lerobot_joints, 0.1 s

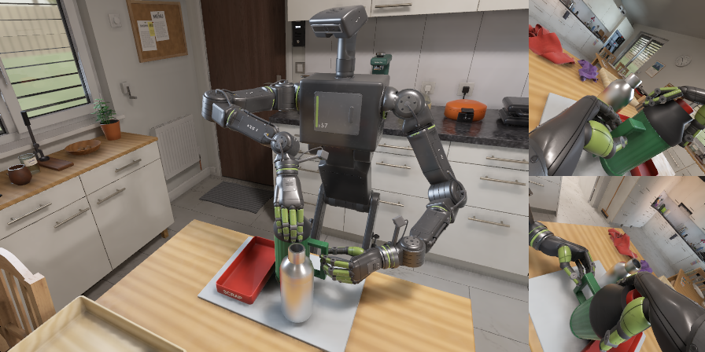R joints 96 24 -106 104 58 -56 65, 496 8 199, 0 -1 -100, 88 48 -1, 96, tips 11 -10 123, 23 103 125, 5 103 125, -12 100 121, -28 98 106. L joints 14 32 -25 84 120 -38 -3, 502 103 130, -5 -99 -14, -100 5 0, 16, tips 15 -29 125, 20 -60 125, 4 -61 125, -13 -61 121, -27 -57 109. Torso joints 463. Base. Camera 1141 280 703, -78 -43 -45, -46 88 -5
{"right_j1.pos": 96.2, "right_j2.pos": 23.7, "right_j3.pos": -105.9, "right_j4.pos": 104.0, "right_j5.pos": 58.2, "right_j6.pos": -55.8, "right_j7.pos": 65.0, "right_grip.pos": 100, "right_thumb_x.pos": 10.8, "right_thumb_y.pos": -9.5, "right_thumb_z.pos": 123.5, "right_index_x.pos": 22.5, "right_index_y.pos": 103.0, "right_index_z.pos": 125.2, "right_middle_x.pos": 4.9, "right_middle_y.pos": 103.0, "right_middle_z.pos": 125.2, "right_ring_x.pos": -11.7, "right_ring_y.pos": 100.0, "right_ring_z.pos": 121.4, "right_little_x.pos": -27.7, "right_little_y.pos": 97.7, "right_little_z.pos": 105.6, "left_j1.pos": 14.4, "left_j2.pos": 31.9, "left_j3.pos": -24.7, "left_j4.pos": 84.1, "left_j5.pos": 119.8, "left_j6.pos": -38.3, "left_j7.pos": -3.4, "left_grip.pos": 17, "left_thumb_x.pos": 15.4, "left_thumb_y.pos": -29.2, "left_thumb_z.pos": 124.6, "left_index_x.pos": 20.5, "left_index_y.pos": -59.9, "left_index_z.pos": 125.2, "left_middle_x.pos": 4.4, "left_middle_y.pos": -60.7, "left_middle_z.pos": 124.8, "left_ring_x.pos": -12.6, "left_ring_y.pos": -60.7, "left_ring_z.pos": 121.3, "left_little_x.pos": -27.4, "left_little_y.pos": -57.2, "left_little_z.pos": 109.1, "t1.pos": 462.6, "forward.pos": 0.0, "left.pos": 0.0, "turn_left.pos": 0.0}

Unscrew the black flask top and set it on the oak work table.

{"right_j1.pos": 98.6, "right_j2.pos": 26.3, "right_j3.pos": -109.2, "right_j4.pos": 100.9, "right_j5.pos": 72.4, "right_j6.pos": -41.9, "right_j7.pos": 37.4, "right_grip.pos": 86, "right_thumb_x.pos": 12.8, "right_thumb_y.pos": 26.5, "right_thumb_z.pos": 127.5, "right_index_x.pos": 20.5, "right_index_y.pos": 84.0, "right_index_z.pos": 129.2, "right_middle_x.pos": 5.8, "right_middle_y.pos": 88.6, "right_middle_z.pos": 126.2, "right_ring_x.pos": -11.3, "right_ring_y.pos": 93.8, "right_ring_z.pos": 122.2, "right_little_x.pos": -27.7, "right_little_y.pos": 97.7, "right_little_z.pos": 105.6, "left_j1.pos": 14.6, "left_j2.pos": 32.3, "left_j3.pos": -24.9, "left_j4.pos": 84.6, "left_j5.pos": 119.7, "left_j6.pos": -38.1, "left_j7.pos": -2.7, "left_grip.pos": 2, "left_thumb_x.pos": 19.3, "left_thumb_y.pos": -64.0, "left_thumb_z.pos": 109.7, "left_index_x.pos": 19.8, "left_index_y.pos": -39.9, "left_index_z.pos": 116.8, "left_middle_x.pos": 4.2, "left_middle_y.pos": -52.9, "left_middle_z.pos": 121.6, "left_ring_x.pos": -12.2, "left_ring_y.pos": -57.7, "left_ring_z.pos": 120.2, "left_little_x.pos": -27.4, "left_little_y.pos": -57.2, "left_little_z.pos": 109.1, "t1.pos": 459.6, "forward.pos": 0.0, "left.pos": 0.0, "turn_left.pos": 0.0}
